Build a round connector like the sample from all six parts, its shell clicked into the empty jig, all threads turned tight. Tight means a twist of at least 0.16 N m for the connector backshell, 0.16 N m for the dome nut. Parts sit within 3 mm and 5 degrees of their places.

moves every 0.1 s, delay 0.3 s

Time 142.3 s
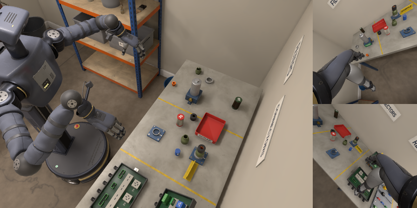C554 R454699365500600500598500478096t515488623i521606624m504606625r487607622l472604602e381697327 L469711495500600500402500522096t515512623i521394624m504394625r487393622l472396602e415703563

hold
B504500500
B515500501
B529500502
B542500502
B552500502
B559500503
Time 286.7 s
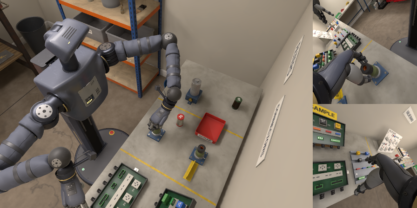C554 R433721299500600500535500406096t515488623i521606624m504606625r487607622l472604602e348692304 L503754403500600501566499575043t515483624i524424625m506424625r490460563l478460556e519683494

L500500500500478500500r500500501
L500499500500478500500e494476493
L499500500500477500500e498494499
L499500500500476500500e503516508
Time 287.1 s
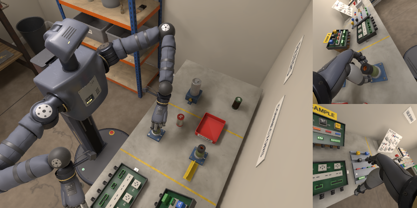C554 R433721299500600500535500406096t515488623i521606624m504606625r487607622l472604602e348692304 L503754403500600501525499597044t515483624i524424625m506424625r490460565l478461559e516671497

L501500500500475500500e506529511
L502499500500475500500e506531507
L501500500500470500500e507531500
L500500500500459500500
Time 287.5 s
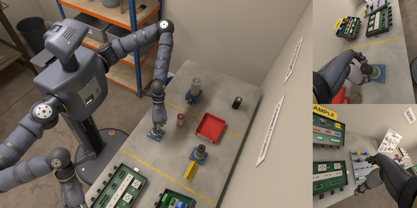C554 R433721299500600500535500406096t515488623i521606624m504606625r487607622l472604602e348692304 L502754403500600501492499600044t515483624i524424625m506424625r490460566l478461559e515669497

L500500499500451499500
L500499499500447499500
L500500499500445500500e507503442
L500501499500444500500
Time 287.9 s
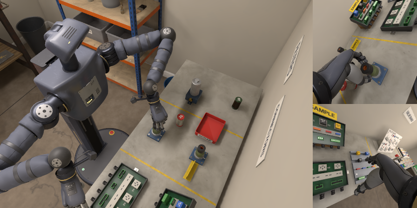C554 R434721299500600500535500406096t515488623i521606624m504606625r487607622l472604602e348692304 L503754403499600501448499585044t515483624i524424625m506424625r490460566l478461559e518681496

L499501500501444500500e498506440
L498501500502444500500e493490443
L499500500502450500500e489475452
L500499500501465499500e489474468
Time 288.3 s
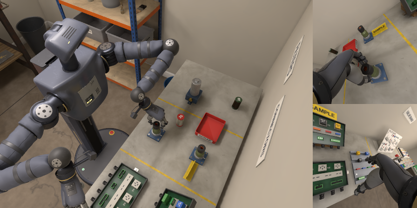C554 R434721299500600500535500406096t515488623i521606624m504606625r487607622l472604602e348692304 L503753403499600499403500522044t515483624i524424625m506424625r490460566l478461559e521684475

L500499501501480500500t500495500i500505500m500505500e492483482
L500499501500490500500
L501500501500496500500t500495500i500505500
Lt499496500i500505500m500505500
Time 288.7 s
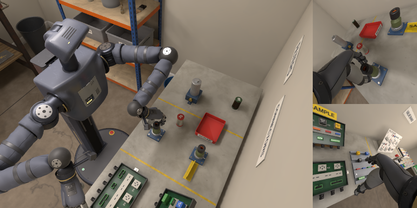C554 R433722299500600500535500406096t515488623i521606624m504606625r487607622l472604602e348692304 L503754403500600500411500455044t515483624i524424625m506424625r490460566l478461559e518678456

Lt499500500i500505500m500505500
Lt500499500i500501500m501500500
Lt501492498i499503499m500503499r500500499
L499500500500509501500t501483496i499506498m500506497r500500497l501500497
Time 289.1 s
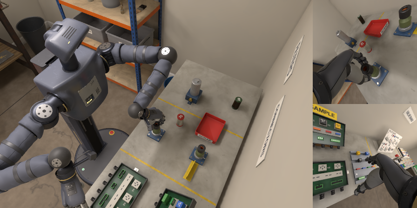C554 R434721299500600500535500406096t515488623i521606624m504606625r487607622l472604602e348692304 L503753403500600500415500447035t515479625i524429625m506429625r490460566l478461559e517676454

L500500500500531501500t502477494i499510497m499510496e502491517
L500500500500549500500i499511497r500500497
L500500501500557500500m500510497r500500497l501499497e504487542
L500500501500558500500m500510497r500500497
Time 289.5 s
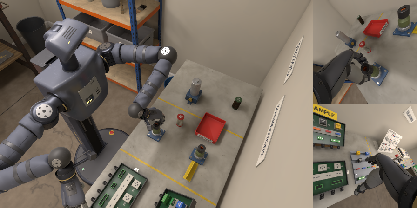C554 R433721299500600500535500406096t515488623i521606624m504606625r487607622l472604602e348692304 L503753403500600500413500451033t516478624i524430625m506430625r490460565l478461559e517676454

L500500501500558500500r500500497e501494558
L500500501499558500500r500500497l500500498
L500500501499557500500e493495555
L500500501500552500500t500479495r500499498l500500498
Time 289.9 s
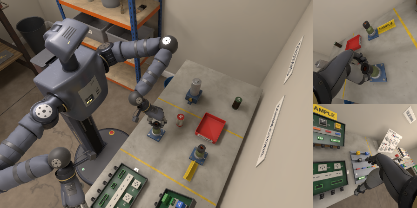C554 R433721299500600500535500406096t515488623i521606624m504606625r487607622l472604602e348692304 L503754403500600501404499527032t516477624i524431625m506430625r490460561l479460555e518671471

L501500500500539500500
L501500500500527501500
L501500500500523501500r499499499l500499499e493479497
L500500500500522501500
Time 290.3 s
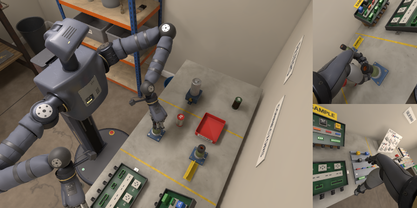C554 R434721299500600500535500406096t515488623i521606624m504606625r487607622l472604602e348692304 L503754403501600501454500589031t516477624i524430625m506430625r491460558l479460553e516668492

L500500501500522500500e489469480
L501500500500519500500r500499499l500499499e493481486
L501500500500515500500
L501500500499514500500
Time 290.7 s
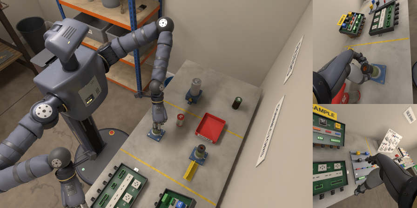C554 R433721299500600500535500406096t515488623i521606624m504606625r487607622l472604602e348692304 L503754403500600501490499600031t516477624i524430625m506430625r490459557l479459552e513660492

L501500500499514500500
L500500500500514500500e510536517
L500500500500515500500
L500500500500515500500e506531510
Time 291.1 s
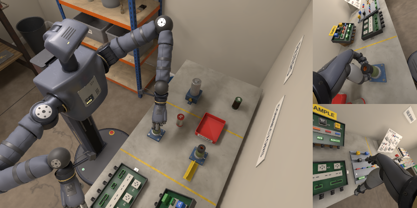C554 R433721299500600500535500406096t515488623i521606624m504606625r487607622l472604602e348692304 L503754403500600500515500599031t516477624i524431625m506430625r490458556l478458551e513660491

L500500500500515500500
L500500500500524500500e507535500
L501500500500537500500
L501501501500547500500
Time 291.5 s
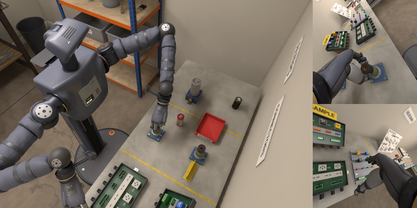C554 R433721299500600500535500406096t515488623i521606624m504606625r487607622l472604602e348692304 L503754403500600500535500594031t516477624i524431625m506430625r490458556l478458551e517674497

L500501500500554500500e508515462
L500500500500558500500
L500500500500559500500e504507447
L500500500500559500500
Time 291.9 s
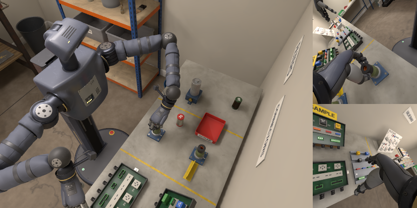C554 R433721299500600500535500406096t515488623i521606624m504606625r487607622l472604602e348692304 L503754403500600500575500566031t516476624i524430625m506430625r490458556l478458551e520687492

L500500500500559499500e497496449
Re501503500 L499500500501550499500t500487497i499507499m500507498r500499500e495490457
L499500500501529499500t500498500i500501500m500501500r500499500
L500500500501509499500t500501500i500499500m500499500r500501500
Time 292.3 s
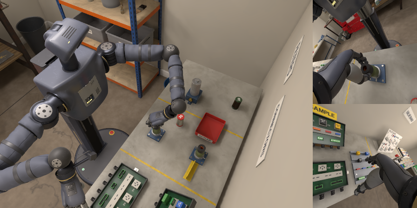C554 R434721299500600500535500406096t515488623i521606624m504606625r487607622l472604602e348691304 L503754403500600499599500487031t515477624i524430625m506430625r490458556l478458551e521690472

L500500501500497499500t499502500i500497500m500497500r500501500
L500500501500485499500t499503500i500496500m500496500
L500501500500466500500t499504500i500495500m500495500r500500501l500501501e503498526
Re500500500 L501501500500451500500i500497500m500497500r500502503
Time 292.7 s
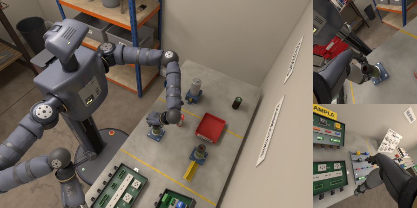C554 R433722299500600500535500406096t515488623i521606624m504606625r487607622l472604602e348692304 L503754403500600500582500443034t516478625i524429625m506429625r490457556l478458551e520688461

L501500501500445500500r500501506l500501504
L500499502500444500500l500501503
L500500502500444500500r500500503l501501506e496495551
L500499500500445500500r500500502
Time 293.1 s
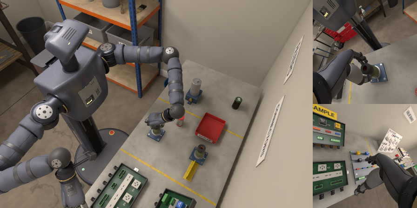C554 R433722299500600500535500406096t515488623i521606624m504606625r487607622l472604602e348693304 L503754403500600500599500484043t515482625i524425625m506424625r490459557l478459551e521688470

L500500499499447500500r500500502l501501504e491482540
L500500500499451499500r500500502l500500502e490472527
L500499501499462499500r500500502
L499499500499472500500t500499500r500500502l500500501e493473504
